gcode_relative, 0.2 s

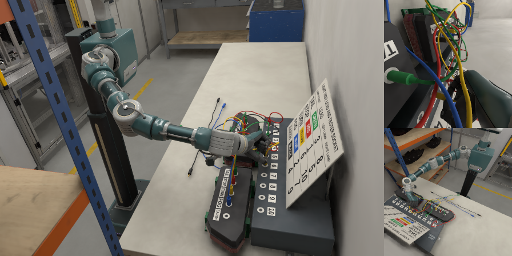R 757 -329 120, 77 5 -64, -5 100 2, 0, tips 18 35 107, 20 56 108, 6 44 69, -10 41 61, -21 40 55. Base. Camera 780 -1138 788, -28 79 -55, 96 27 -10

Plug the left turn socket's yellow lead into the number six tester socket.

G91 G1 X-0.3 Y0.1 Z-4.6
M100 (thumb) -0.3 2.6 -1.3
M100 (index) 0.0 -1.7 -0.7
